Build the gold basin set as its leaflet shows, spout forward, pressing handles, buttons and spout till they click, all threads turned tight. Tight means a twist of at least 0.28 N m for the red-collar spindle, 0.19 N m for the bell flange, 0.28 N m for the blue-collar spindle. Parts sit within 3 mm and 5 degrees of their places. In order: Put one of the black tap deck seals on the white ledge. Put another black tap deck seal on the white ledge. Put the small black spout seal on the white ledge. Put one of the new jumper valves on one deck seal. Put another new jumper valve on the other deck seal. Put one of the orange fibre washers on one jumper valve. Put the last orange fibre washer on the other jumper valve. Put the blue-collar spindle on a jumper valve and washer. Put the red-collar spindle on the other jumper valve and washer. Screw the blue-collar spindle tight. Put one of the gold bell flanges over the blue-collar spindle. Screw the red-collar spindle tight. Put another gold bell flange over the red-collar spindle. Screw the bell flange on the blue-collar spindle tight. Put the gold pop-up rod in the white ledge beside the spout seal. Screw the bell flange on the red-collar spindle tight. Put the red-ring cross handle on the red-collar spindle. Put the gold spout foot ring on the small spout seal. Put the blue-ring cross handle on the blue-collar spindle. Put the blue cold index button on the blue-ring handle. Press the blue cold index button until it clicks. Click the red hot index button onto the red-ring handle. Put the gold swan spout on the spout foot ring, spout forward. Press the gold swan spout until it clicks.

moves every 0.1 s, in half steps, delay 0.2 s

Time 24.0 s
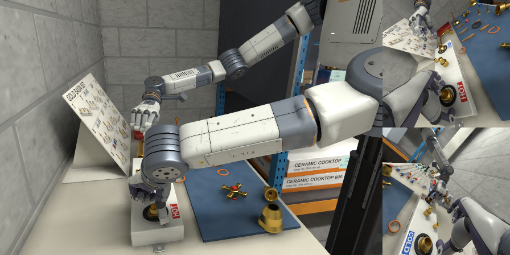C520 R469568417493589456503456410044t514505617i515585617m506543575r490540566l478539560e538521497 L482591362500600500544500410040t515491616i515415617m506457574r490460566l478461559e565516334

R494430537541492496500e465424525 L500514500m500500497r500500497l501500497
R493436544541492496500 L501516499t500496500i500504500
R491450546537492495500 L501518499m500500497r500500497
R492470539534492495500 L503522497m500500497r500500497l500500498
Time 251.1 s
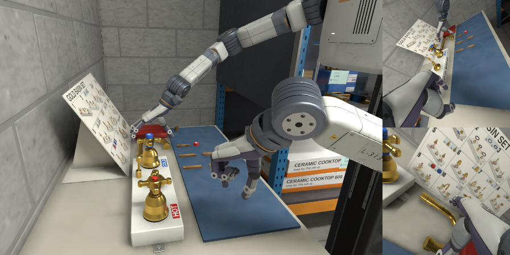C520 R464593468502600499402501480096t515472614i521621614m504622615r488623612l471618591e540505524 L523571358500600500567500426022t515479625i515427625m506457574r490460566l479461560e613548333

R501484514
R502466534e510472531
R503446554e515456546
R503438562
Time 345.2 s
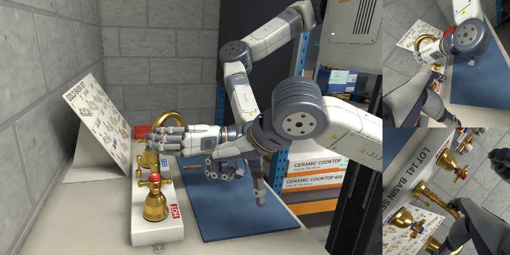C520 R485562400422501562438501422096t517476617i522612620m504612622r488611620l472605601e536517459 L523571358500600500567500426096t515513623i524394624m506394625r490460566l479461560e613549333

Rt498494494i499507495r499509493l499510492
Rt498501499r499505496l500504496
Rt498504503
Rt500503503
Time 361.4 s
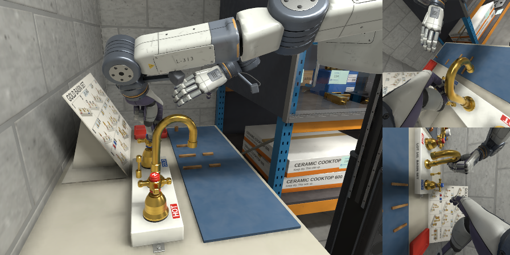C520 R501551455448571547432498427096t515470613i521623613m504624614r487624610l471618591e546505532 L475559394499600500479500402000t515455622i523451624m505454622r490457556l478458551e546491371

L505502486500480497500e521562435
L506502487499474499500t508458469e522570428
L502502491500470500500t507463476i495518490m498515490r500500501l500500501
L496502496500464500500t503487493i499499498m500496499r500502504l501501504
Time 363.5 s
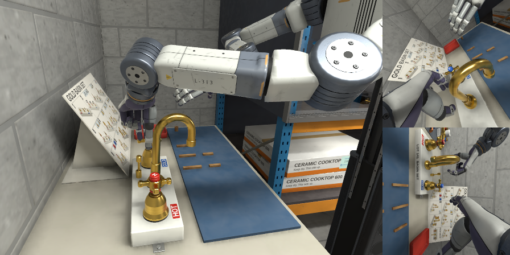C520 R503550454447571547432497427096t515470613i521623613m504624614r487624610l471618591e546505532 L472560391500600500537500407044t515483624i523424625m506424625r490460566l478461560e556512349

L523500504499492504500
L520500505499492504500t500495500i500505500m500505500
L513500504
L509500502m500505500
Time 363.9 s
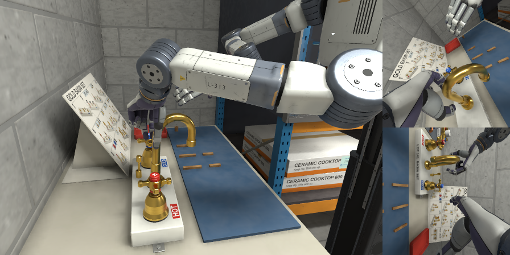C520 R503550454447571547432497427096t515470613i521623613m504624614r487624610l471618591e546505532 L476560392496600499543501410044t515483624i523424625m506424625r490460566l478461560e562518343

L504500501500498500500t500496500i500504500m500505500
Li500504500m500505500
Lt500497500i500504500m500505500
Lt500497500i500504500m500505500
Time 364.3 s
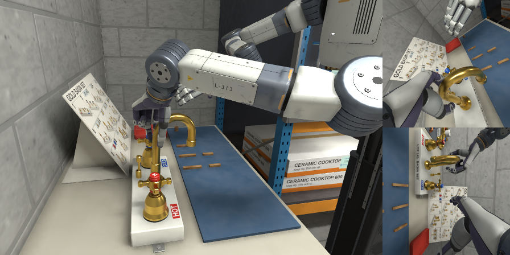C520 R503550454447571547432497427096t515470613i521623613m504624614r487624610l471618591e546505532 L478560393495600498545501411033t515478624i523429625m506430625r490460566l478461560e564520341

Lt500496500i500504500m500505500
Li500504500m500505500
Lt500496500i500504500m500505500
Lt499496500i500505500m500505500
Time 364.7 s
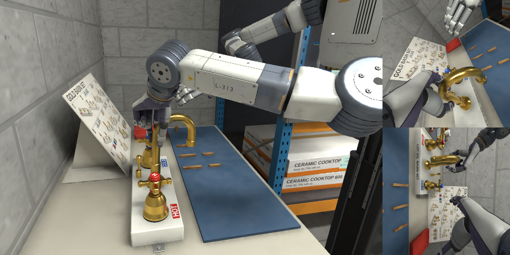C520 R503550454447571547432497427096t515470613i521623613m504624614r487624610l471618591e546505532 L478560393495600498545501411023t515474624i523435625m506436625r490460566l478461560e564520341

Lt499496500i500505500m500505500
Lt500501500i500505500m500500499
Li500505500m500500499
hold
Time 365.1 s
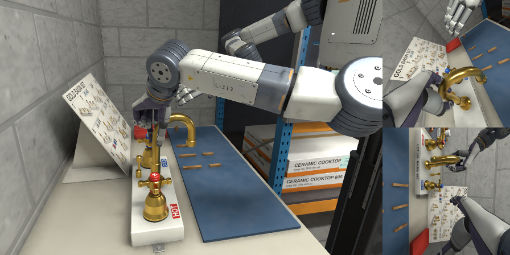C520 R503550454447571547432497427096t515470613i521623613m504624614r487624610l471618591e546505532 L478560393495600498545501411016t515472625i523441625m506441626r490460566l478461560e564520341

Lt502476493i498508497m499512496r500500499l501500499
Lt504460483i497515492m499519491r500500497l501500497
Lt504463485m499517492
Lt504461481i497518491m497520489r500500497
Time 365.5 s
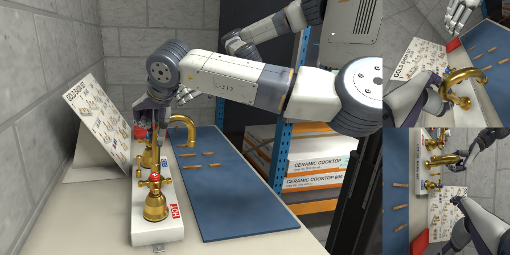C520 R503550454447571547432497427096t515470613i521623613m504624614r487624610l471618591e546505532 L478560393495600498545501411014t515472624i524444626m506442625r490460566l478461560e564520341

Lt505459479m495521488r500500497l501499497
Lt505459479m496522488
L500500500500502500500t506458478i493513494m496524486r500500497
L497500497500512497500m499526485r500500497l500500498
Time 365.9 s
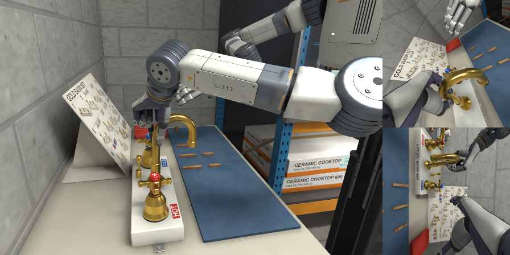C520 R503550454447571547432497427096t515470613i521623613m504624614r487624610l471618591e546505532 L478560393495600498545501411010t515469624i527447623m508441626r490460562l479461556e564520341

L494498497501522493500t506460477i493512494m499528483l500500498
L494498497501524493500t506463480m499527484r500499497l500500498
L494498497503520494500t505467483i495512494m500526485l500499498
L497500497501514496500i496513494
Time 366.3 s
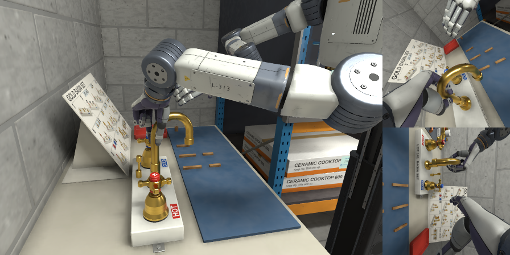C520 R503550454447571547432497427096t515470613i521623613m504624614r487624610l471618591e546505532 L478560392497600499538501408008t515466623i525447624m505439626r490460559l479460553e562518343

L497500497500508497500r499499499
hold
L500500500500502500500
Lr500498499l500499499
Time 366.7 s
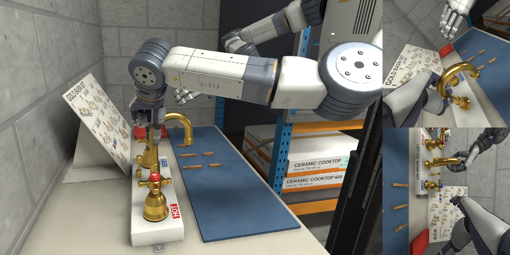C520 R503550454447571547432497427096t515470613i521623613m504624614r487624610l471618591e546505532 L477560392500600501528501404008t516466623i525446624m504439626r490459557l479459551e558515346

hold
hold
L503500497501516501500
L505498494506530503500
L504498496506532503500t503467484m501526484
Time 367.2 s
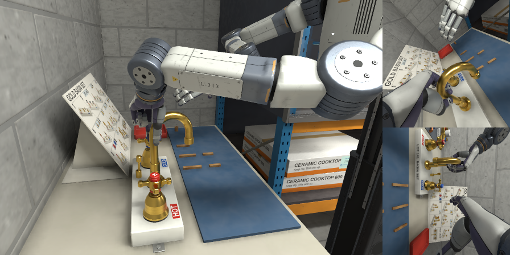C520 R503550454447571547432497427096t515470613i521623613m504624614r487624610l471618591e546505532 L477560392500600501528501404008t516466623i525446624m504439626r490457556l478458550e558515346

L501498496504526501500t504465482i495515493m501527483
L501498499501518501500t505461478i495518491m500530481
L501498496501510501500
Lt504467484i498513494m500526484
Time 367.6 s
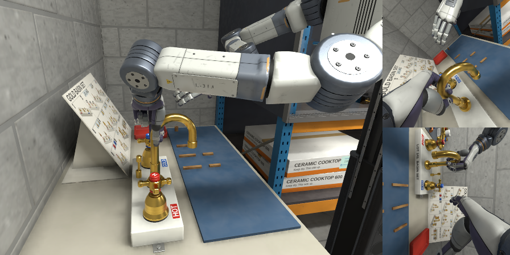C520 R502550454447571547432497427096t515470613i521623613m504624614r487624610l471618591e546505532 L478560391499600505507505400008t515466623i523446624m504439626r490457556l478458550e555511349

L500498497500502500500t502468482i499510494m499521488
Lt501469480i499516491m498518489
Lt503466477i499519490m498520488
Lt503465475i500521489m498521487
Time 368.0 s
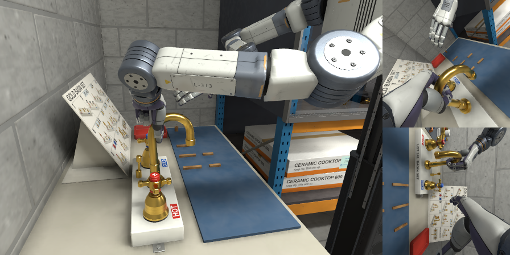C520 R503550455447571547432497427096t515470613i521623613m504624614r487624610l471618591e546505532 L479560392499600506503506400000t519457620i519448623m506446623r490457556l478458550e555511350

Lt503464475i497523488m497524485
Lt503464475
L495498493497494500500t502469480i496520490m498520488r500500501l500500501
L495500493496490499500t498492496i499503498m499502497r500501502
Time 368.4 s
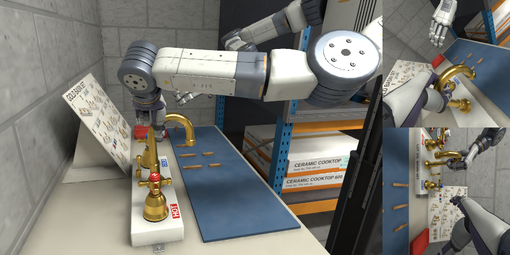C520 R503550454447571547432497427096t515470613i521623613m504624614r487624610l471618591e546505532 L479560392499600506503506400000t520454619i523447624m506446624r490457556l478458550e555511350

L494500495494486497500t495522505i501483501m500482501r500502505l501502505
L493500493494486497500t495533505i501476501m500475501r500503508l501503508
L493500496496488499500t494537504i501478501m500474501r500502507
L496502499496490499500t496526501i500488500m500487501
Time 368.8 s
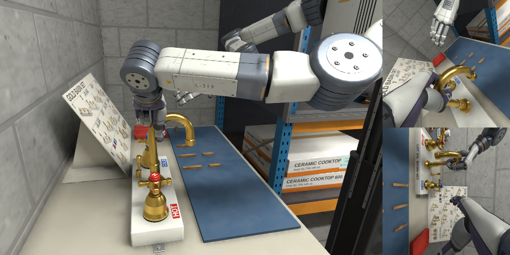C520 R503550454447571547432497427096t515470613i521623613m504624614r487624610l471618591e546505532 L479560392499600505508505400000t520455620i523443624m506442624r490458558l478459552e556512349

L497500500496490499500t499507500m500497500r500500502e501498490
L499498501496490499500t500498500l500500501
L499498499499490499500t501495500r500500501
L497500500499492499500
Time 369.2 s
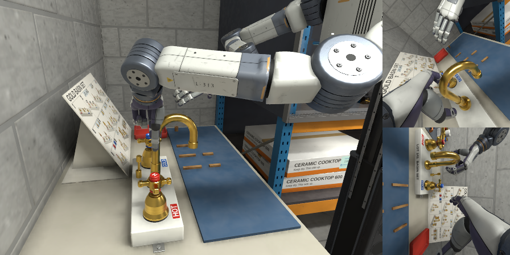C520 R502550454447571547432497427096t515470613i521623613m504624614r487624610l471618591e546505532 L477560392499600501516501401055t514490624i524421625m506419625r490460565l479461559e557512347

hold
L497500500
L499498501
L499494501
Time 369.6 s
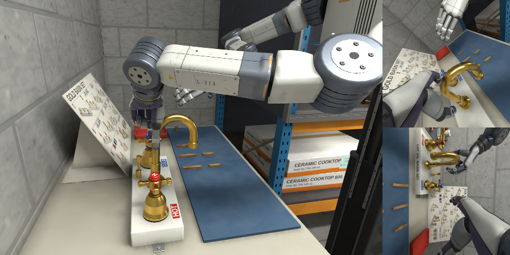C520 R503550454447571547432497427096t515470613i521623613m504624614r487624610l471618591e546505532 L477560391500600500521500402051t515486624i524421625m506420625r490460566l479461560e557512347

L500488503499500501500
L501480501499500504500
L507468501498498509500
L514458502497496516500
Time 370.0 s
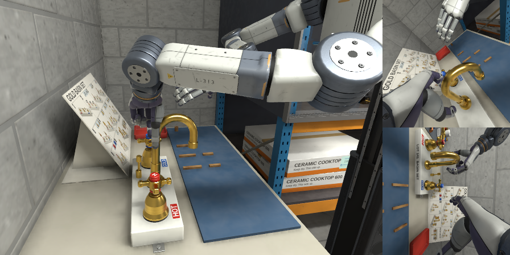C520 R503550454447571547432497427096t515470613i521623613m504624614r487624610l471618591e546505532 L477559392500600500520500402051t515486624i524421625m506420625r490460566l479461560e557512347

L529448507494494524500
L545444513492494533500
L556448515492494536500
L563460519491494537500
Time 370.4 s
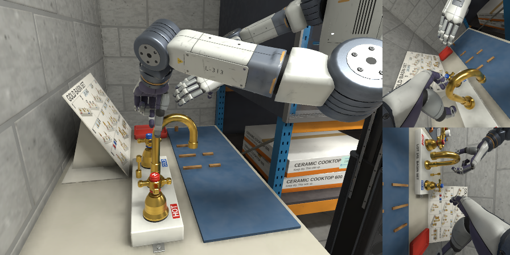C520 R502550454447571547432497427096t515470613i521623613m504624614r487624610l471618591e546505532 L479551392489599497523499403051t515486624i524421625m506420625r490460566l479461560e561514340

L562476521492494533500
L559490524494494527500
L546500517498496517500
L530504511
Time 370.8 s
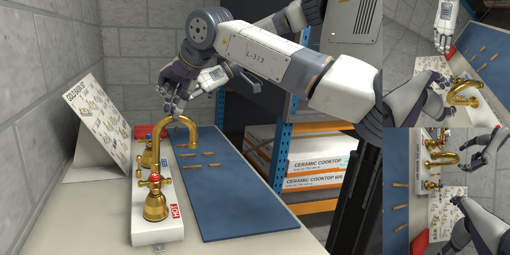C520 R503550454447571547432497427096t515470613i521623613m504624614r487624610l471618591e546505532 L491542396464593489528499404051t515486624i524421625m506420625r490460566l479461560e573522328

L513502504
hold
hold
hold
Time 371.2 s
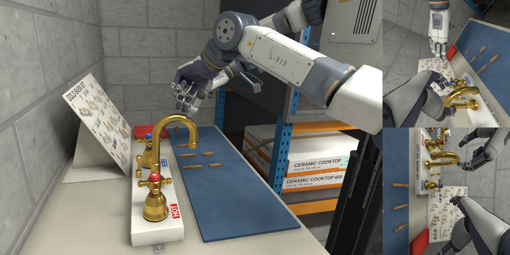C520 R503550454447571547432497427096t515470613i521623613m504624614r487624610l471618591e546505532 L496542398459590488529501404051t515486624i524421625m506420625r490460566l479461560e576524327

hold
L496506502497500500500t500495500i500505500m500505500
L492514503497498500500
L490516505496498499500i500505500
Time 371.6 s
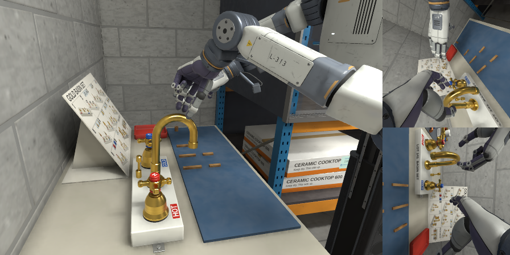C520 R503550454447571547432497427096t515470613i521623613m504624614r487624610l471618591e546505532 L496543398459590488529500404049t515485624i524421625m506421625r490460566l479461560e576524327

L490514505t500496500i500505500m500504500
L493510505499498499500i500505500m500504500
L496506502t500497500i500505500m500504500
Lt500496500i500505500m500504500
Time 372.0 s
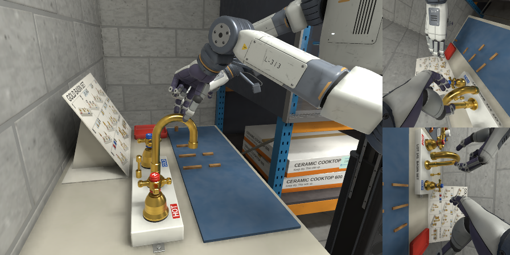C520 R502550454447571547432497427096t515470613i521623613m504624614r487624610l471618591e546505532 L494545399460590485530498405037t515480624i524428625m506427625r490460566l479461560e574524328

Li500505500m500504500
L500500500t500496500i500505500m500504500
Lt500496500i500505500m500504500
Lt500496500i500505500m500504500
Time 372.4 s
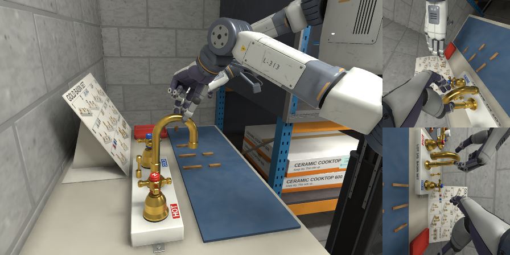C520 R503550454447571547432497427096t515470613i521623613m504624614r487624610l471618591e546505532 L494546399460591485531498405028t515476624i524435625m506432625r490460566l479461560e574524329

Lt500496500i500505500m500504500
Lt500496500i500505500m500504500
Lt500501500i500501500m500504500
L498500496501504499500m500504501
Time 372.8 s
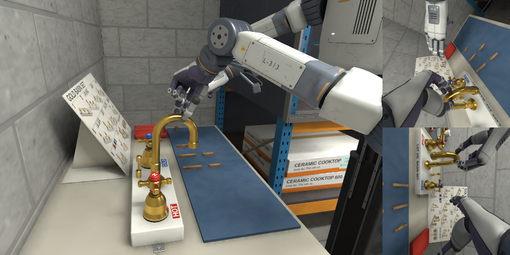C520 R503550454447571547432497427096t515470613i521623613m504624614r487624610l471618591e546505532 L494546399460591485531498405019t515472624i524439626m506437625r490460566l479461560e574524329

L497498492503508497500m500504501
L495496488503510497500m500505500
L495496485503512497500m500506499
L495498488504510496500t500494499i499503499m500503498
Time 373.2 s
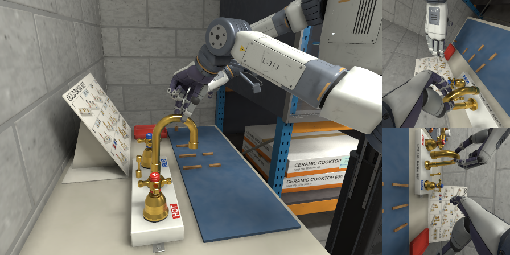C520 R503550454447571547432497427096t515470613i521623613m504624614r487624610l471618591e546505532 L494545398461591487528499404019t515474624i524440626m506441626r490460566l479461560e574524328

L495496490504510496500t501485496i499507498m500504497r500500498l500499498
L497498495t501477494i498510497m499507496r500500497l501500497
Lt501478493m499509495l501499497
Li498511496m499510495r500500497l501499497
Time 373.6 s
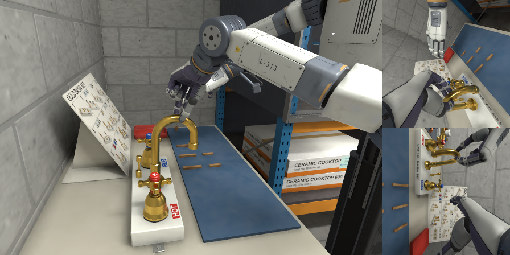C520 R503550454447571547432497427096t515470613i521623613m504624614r487624610l471618591e546505532 L493545396462592492521500402015t516472624i524441625m506443625r490460565l478461559e574522327

Lr500500497
Li498512496m500510496l500500498
Lr500500497l500500498
hold
L499500499t503466486i497518492m499516492r500499498l500499498
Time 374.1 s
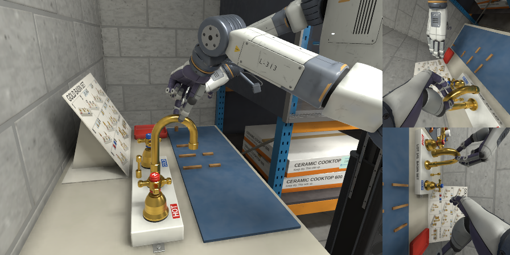C520 R503550454447571547432497427096t515470613i521623613m504624614r487624610l471618591e546505532 L493545396463592493520500402014t515471624i524441625m506443625r490460561l479460555e574522327

L496498499499504499500t507452472i495526487m498523486r500499498l500499498
L496498499498506496500t507450470i494526486m497524485
L494498500498506496500t508448468i493527486m496527484r499499498
Ll500499499
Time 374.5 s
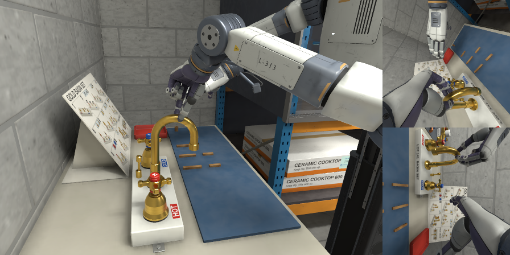C520 R503550454447571547432497427096t515470613i521623613m504624614r487624610l471618591e546505532 L493544395463593493519500402012t515470624i524443625m508443625r490459558l479459552e574522327

L497500500499502499500m498527483r500499499
L499504499
L496508499i494528484m498527482r500498499
L496512499
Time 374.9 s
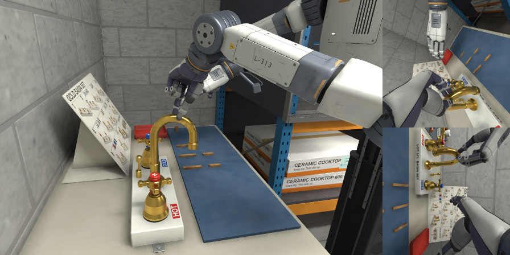C520 R503550454447571547432497427096t515470613i521623613m504624614r487624610l471618591e546505532 L492544396464593493517499401010t514469624i523443626m506443626r490458556l478458551e572520327

L493514499
L491518498
L491520498
hold
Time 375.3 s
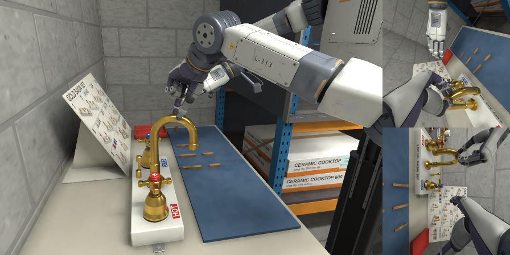C520 R503550454447571547432497427096t515470613i521623613m504624614r487624610l471618591e546505532 L492544396464593493517499401010t514469624i524443625m506443626r490457556l478458551e572520328

L491522495
Lt510450469i493528485
Lt509450469i494527486
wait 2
L491520495501496499500
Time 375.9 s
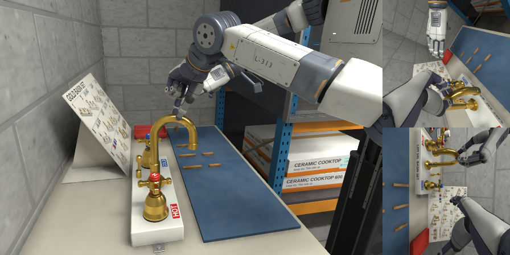C520 R503550454447571547432497427096t515470613i521623613m504624614r487624610l471618591e546505532 L492544396464593493517499401010t514469624i524443625m506443626r490457556l478458551e572520328

L491520495503492500500
L491522495504490498500
hold
L491522495501496499500
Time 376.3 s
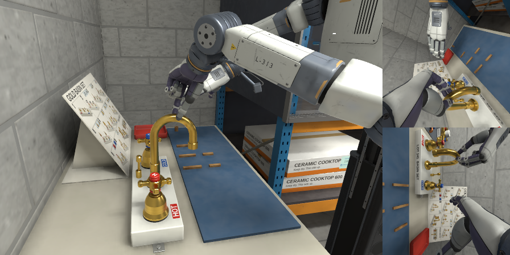C520 R503550454447571547432497427096t515470613i521623613m504624614r487624610l471618591e546505532 L492544396463593493519500402010t514469623i523443626m506443626r490457556l478458551e573521328

hold
hold
L490524493
L490528493
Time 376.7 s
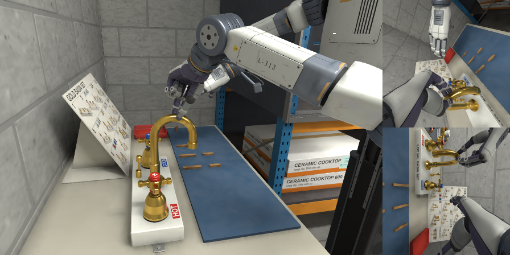C520 R503550454447571547432497427096t515470613i521623613m504624614r487624610l471618591e546505532 L492544396463593493522502402010t514468623i523443626m506443626r490457556l478458551e573522327

L487532494
L487536494
L485536492
L483538492
hold
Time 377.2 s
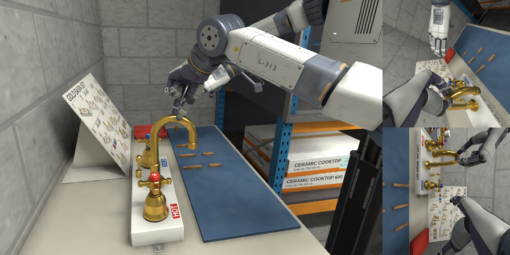C520 R504550454447571547432497427096t515470613i521623613m504624614r487624610l471618591e546505532 L492544396463593494522502402011t514469623i523443626m506443626r490457556l478458551e573522328

hold
hold
L487528494
L493520493t506460480i496522490m498521488
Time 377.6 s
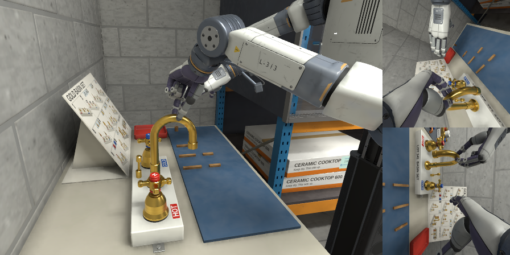C520 R504550454447571547432497427096t515470613i521623613m504624614r487624610l471618591e546505532 L492544396463592494522502402011t514469623i523443626m506443626r490457556l478458551e573522328

L496512496t502485496i499508498m499508497
L499504499t500501500i499499500m500499500
L500502497t499503500i498497500m500497500
L500500497t500504499i499495499m500495499
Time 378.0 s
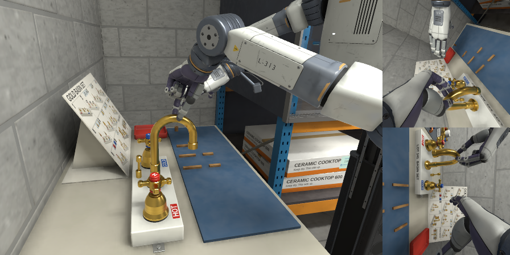C520 R503550454447571547432497427096t515470613i521623613m504624614r487624610l471618591e546505532 L492544396464593493522501402012t514470624i525442626m506443626r490457556l478458551e573522327

L501498499t500514500i500483499m500481499r500502504l501502503
L503496500t501523500i500472498m499469497l500501503
L504490501t501517500i500479499m500478499r500502507l500501504
L506484503t501508500i500490500m500491500r500500504l500501502
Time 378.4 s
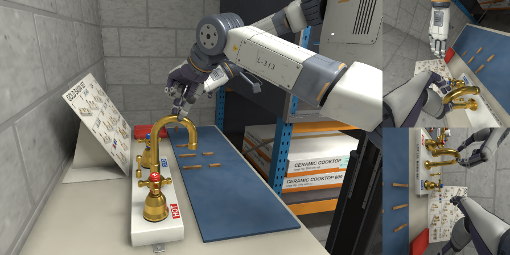C520 R502550454447571547432497427096t515470613i521623613m504624614r487624610l471618591e546505532 L492544396464593493522501402033t514479624i523431625m506430626r490458558l479459553e574522327

L510472504i500500501r500500502l501502504
L517466502501498499500r500500502
L529464488503492497500m500501500
L542468471504484496500r500500502l500500502
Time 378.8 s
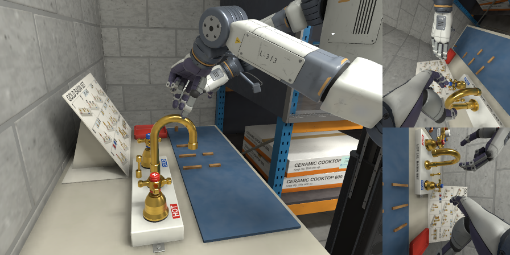C520 R502550454447571547432497427096t515470613i521623613m504624614r487624610l471618591e546505532 L494540396464593493522501402061t515491624i523415625m506415625r490459562l479461557e573521326

L558468453505476494500r500500502
L572470441508472491500
L585474432509466490500r500501501
L592484427508464488500
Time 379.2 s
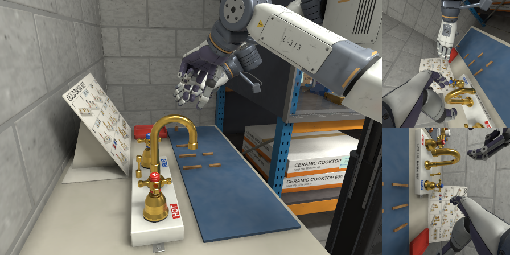C520 R502550454447571547432497427096t515470613i521623613m504624614r487624610l471618591e546505532 L503533390468594492534503406061t515491624i523416626m506415625r490459565l479461559e578520321

L591500428508462488500
L587512430508464488500
L576518439508468491500
L564516450507474493500
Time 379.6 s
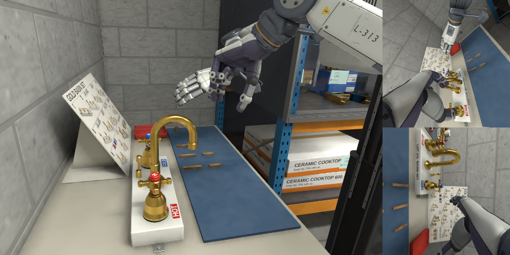C520 R503550454447571547432497427096t515470613i521623613m504624614r487624610l471618591e546505532 L522531376477597491556506418061t515491624i523416626m506415625r490460566l479461559e594520308

L547512462505480494500
L532504473503486494500
L518500486
hold
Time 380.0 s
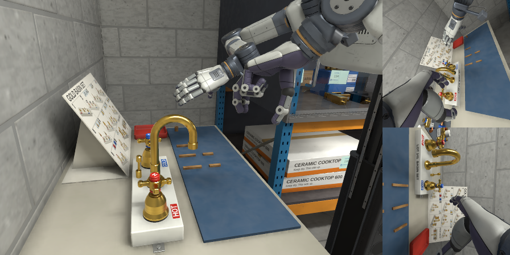C520 R503550454447571547432497427096t515470613i521623613m504624614r487624610l471618591e546505532 L534534367482598492570507428061t515491624i523416626m506415625r490460566l479461559e611517299

hold
hold
hold
hold
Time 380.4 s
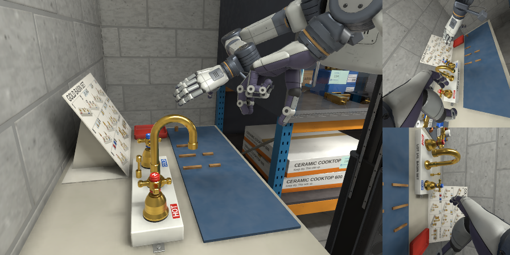C520 R502550454447571547432497427096t515470613i521623613m504624614r487624610l471618591e546505532 L535534366483598492571506430061t515491624i523416626m506415625r490460566l479461559e614515297

hold
hold
hold
hold
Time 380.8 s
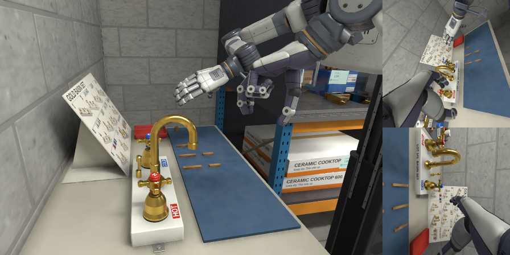C520 R503550454447571547432497427096t515470613i521623613m504624614r487624610l471618591e546505532 L535534366484598492571506430061t515491624i523416626m506415625r490460566l479461559e614515297

hold
hold
